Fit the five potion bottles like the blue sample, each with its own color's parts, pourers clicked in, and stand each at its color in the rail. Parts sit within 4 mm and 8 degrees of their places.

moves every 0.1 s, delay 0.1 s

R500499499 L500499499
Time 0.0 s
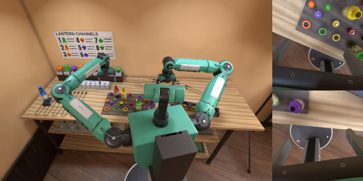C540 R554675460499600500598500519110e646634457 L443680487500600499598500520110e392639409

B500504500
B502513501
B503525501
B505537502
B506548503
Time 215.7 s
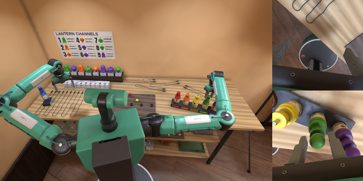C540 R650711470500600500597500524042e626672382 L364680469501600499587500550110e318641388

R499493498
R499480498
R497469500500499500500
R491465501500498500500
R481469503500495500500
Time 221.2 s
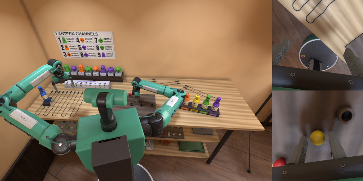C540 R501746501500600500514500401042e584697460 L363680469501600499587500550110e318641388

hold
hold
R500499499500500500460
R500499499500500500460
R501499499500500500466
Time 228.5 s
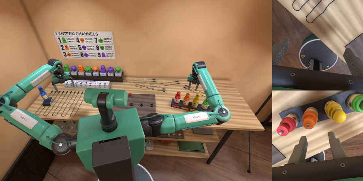C540 R613695479501600501590500456042e625674393 L364680469500600499587500550110e318641388

R437507505500508501500
R438509505500509500500
R438510505500509500500
R438511505500508501500
R438511505500508501500e486506539 Le500500501
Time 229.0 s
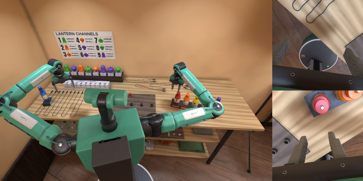C540 R579699483501600500582499443042e622677408 L364680469500600499587500550110e318641388

R438511505500508501500e484505541
R439511505500508501500e480506543
R439512505500509500500
R439512505500509500500
R439512505500508501500
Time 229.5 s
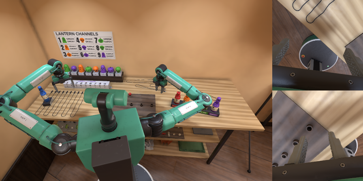C540 R546706487501600500572499431042e613680430 L364680469500600499587500550110e318641388

R439512505500508501500
R439512505501508500500e463501542
R439512505501509500500e461495539
R439511505501509501500e458499537
R439512505500508501500e453502536
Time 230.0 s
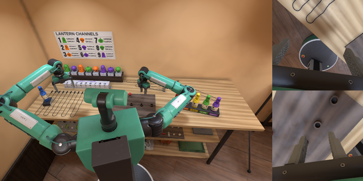C540 R512713491501600500560500420042e594682454 L363680469501600499587500550110e318640388

R440512506500508500500e452495533
R440511506501508500500e451494529
R440512505501508501500e447501526
R440513505500509501500e445504523
R441514506500509501500
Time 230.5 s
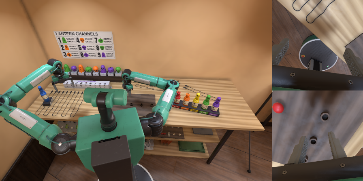C540 R479720495501600500547500412042e567681471 L363680469501600499587500550110e318640388

R440514506501508501500
R441515506501507501500
R442517506501506500500
R445518506501505500500
R450520505501503501500
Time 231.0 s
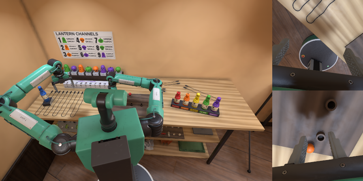C540 R446728499501600500533499406042e536684479 L363680468501600499587500550110e318641388

R465520504
R481519502
R494512501500500501500
hold
R501499501
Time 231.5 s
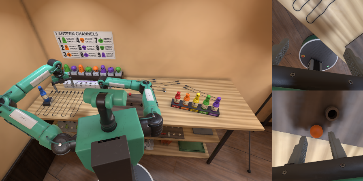C540 R429738500501600500531500405042e520689479 L363680468501600499587500550110e318641388

hold
hold
R502500500500495500500
R503503501500491500500
R503512501500492500500
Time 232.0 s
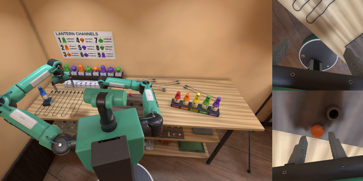C540 R429739501500600500533500406042e520689479 L363680468501600499587500550110e318641388

R502519500
R502518499
R501513499
R501506499
hold
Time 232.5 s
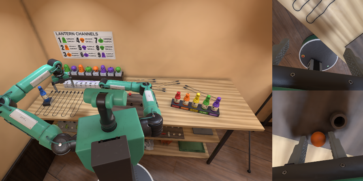C540 R429747501500600500540500408042e520693479 L363680469501600499587500550110e318641388

hold
R501499499500500500460
R501499499500500500460
R501499499500500501463
hold
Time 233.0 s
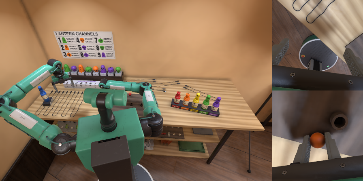C540 R429747501500600500540500408028e520693479 L363680468501600499587500550110e318641388

hold
hold
R501486500
R504472500
R515465498
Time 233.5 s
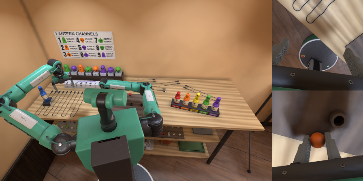C540 R430741501500600500540500408028e521690479 L363680469501600499587500550110e318641388

R528466497
R543469496500501500500
R554473495500502499500
R560478495500503499500
R562481494499504500500
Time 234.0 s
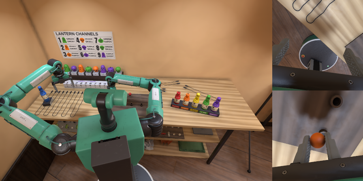C540 R453726499500600501537501407028e543683479 L363680468501600499587500550110e318641388

R563483494499505500500
R563484494499505499500
R563486494499504499500
R563487494500504500500
R563488494500504500500
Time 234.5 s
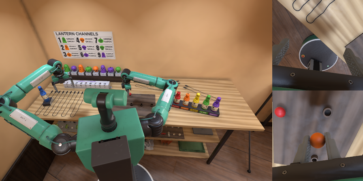C540 R483719496500600500531500405028e568681471 L363680468501600499587500550110e318641388

R563488494499505499500
R563488495499505499500
R563489495500504500500
R563489494500504500500e542493461
R563488494500504499500
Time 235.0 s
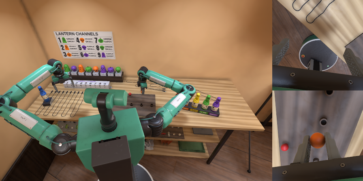C540 R521712493499600500522501402028e600679448 L363680469501600499587500550110e318641388

R562488494500504499500
R562489494499505500500
R562488494500505500500
R562488494500504499500
R561488494500504499500
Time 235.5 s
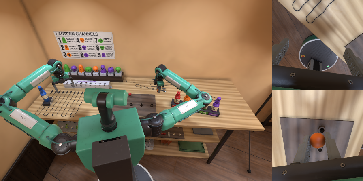C540 R551707490499600500514501401028e614677428 L364680469501600499587500550110e318641388

R561489495500505499500
R562490494500504500500
R562490494500504500500
R562491494500504499500
R561493494500504499500
